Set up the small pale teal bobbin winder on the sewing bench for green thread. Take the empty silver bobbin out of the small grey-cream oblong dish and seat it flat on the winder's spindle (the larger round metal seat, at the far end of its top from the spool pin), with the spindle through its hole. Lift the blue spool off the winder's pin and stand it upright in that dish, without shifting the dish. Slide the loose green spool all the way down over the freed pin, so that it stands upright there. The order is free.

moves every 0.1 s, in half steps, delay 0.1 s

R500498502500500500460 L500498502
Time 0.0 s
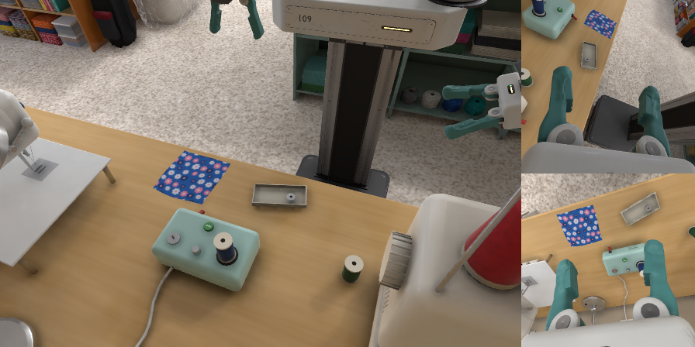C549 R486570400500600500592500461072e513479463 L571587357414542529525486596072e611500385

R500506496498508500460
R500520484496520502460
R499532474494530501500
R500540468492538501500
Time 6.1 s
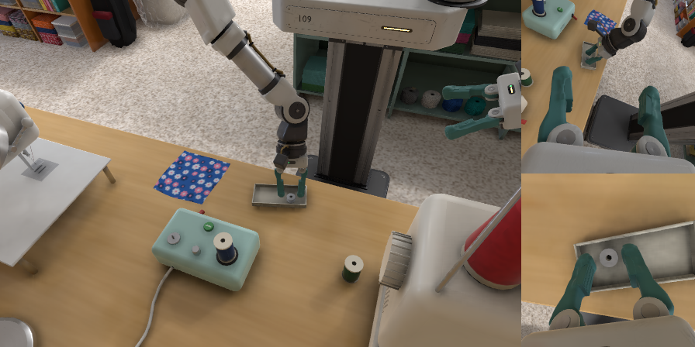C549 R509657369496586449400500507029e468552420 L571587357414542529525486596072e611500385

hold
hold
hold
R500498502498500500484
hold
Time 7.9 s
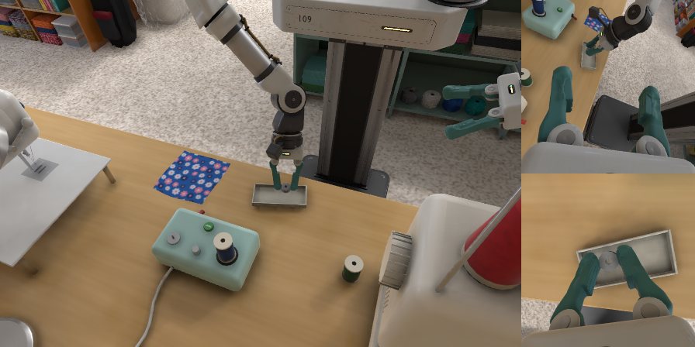C549 R503645368493585449401500514019e465540423 L571587357414542529525486596072e611500385

R424466491500514500500
R431480488500512500500
R424484479500514500500
R413484468500516500500
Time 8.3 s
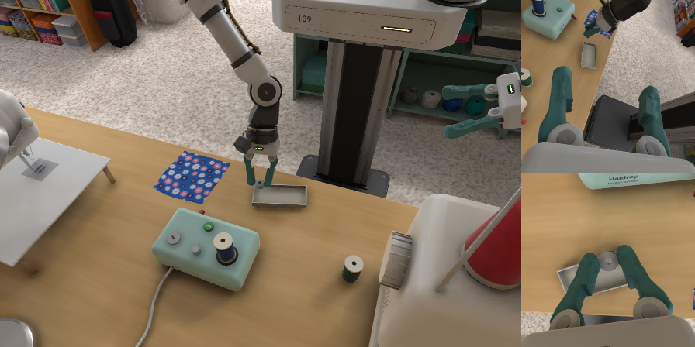C549 R490640366489586450403500522019e463535427 L571587357414542529525486596072e611500385

R402482459500518500500
R397482450500518502500
R398480442500520502500
R402482439500520502500
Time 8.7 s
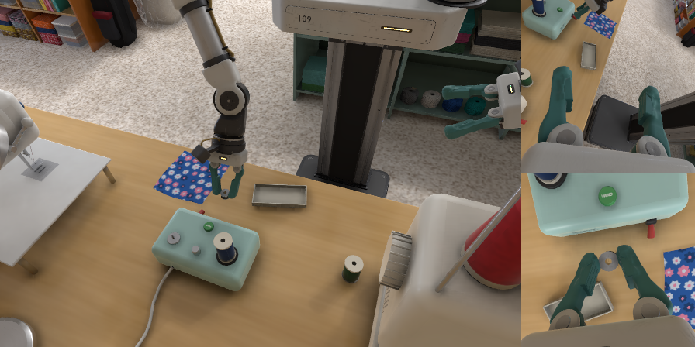C549 R468637356482586452406500535019e465530427 L570587357414542529525486596072e611500386

R407482435500518500500
R422484443500516500500
R441484453498512502500
R463490470500508502500e516514482
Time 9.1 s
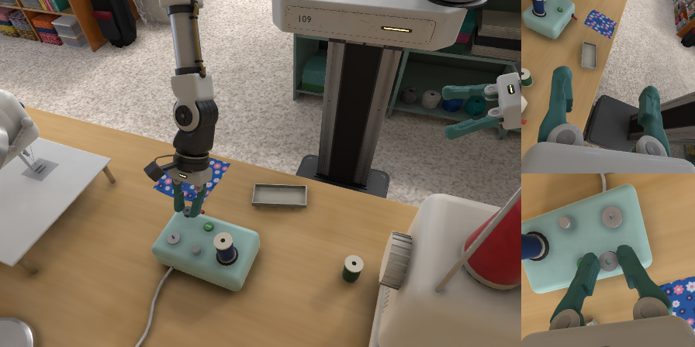C549 R452634344477586454411500545019e471530419 L571588357414542529525486596072e611500386

hold
hold
hold
hold
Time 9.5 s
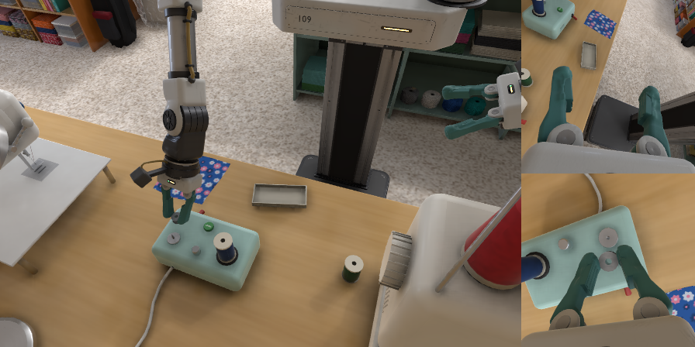C549 R450634342476586455412500547019e473531418 L571587357414542529525486596072e611500386

hold
R493502489
R486506478
R485510474
R488510479498500500500
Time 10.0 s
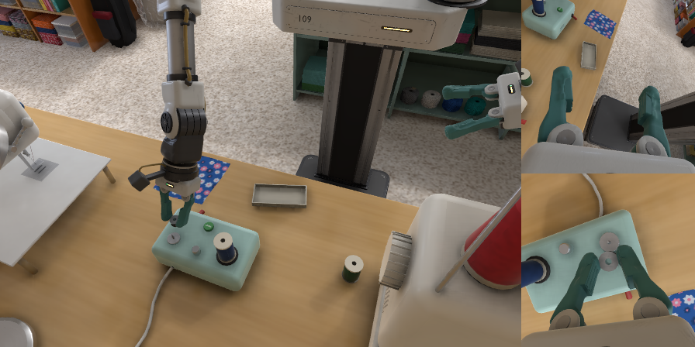C549 R449634340476586455412500547019e472534418 L571587357414542529525486596072e611500386

R492510485
R495510493
R498512498
R502516502
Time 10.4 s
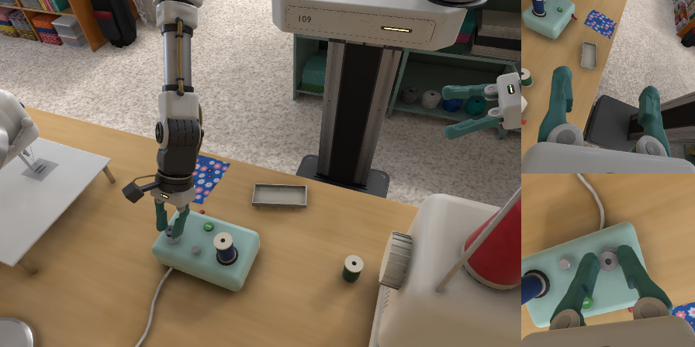C549 R447637336476586454412500547019e471541418 L571587357414542529525486596072e611500386

R502518502
R502516502
R502512502
R500506502
